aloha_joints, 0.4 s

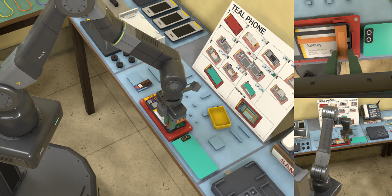R joints -17 45 83 0 52 -28, 582 96 45, 0 0 -100, 71 -71 0, 20. Torso joints 414. Base. Camera 696 -681 1087, -16 63 -76, 97 24 0
[-0.304, 0.794, 1.440, 0.002, 0.901, -0.481, 0.19, 0.414, 0.000, 0.000, 0.000]

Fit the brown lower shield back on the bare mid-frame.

[-0.305, 0.807, 1.444, 0.002, 0.886, -0.480, 0.17, 0.414, 0.000, 0.000, 0.000]
